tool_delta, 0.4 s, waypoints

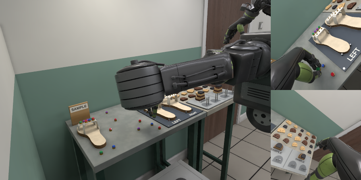R 569 73 1014, 0 100 0, -44 0 90, 96, tips 15 -12 123, 21 106 124, 4 106 125, -13 107 122, -28 104 102. L 59 355 721, 4 100 0, 28 -1 -96, 6, tips 15 -36 125, 24 -56 126, 6 -56 126, -10 -41 60, -22 -40 54. Camera 424, -2 30 95, 100 7 0

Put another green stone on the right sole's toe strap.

R500502501500500500500 L556417475499500487494t501494499i499503499m500503499r500500500l500500500
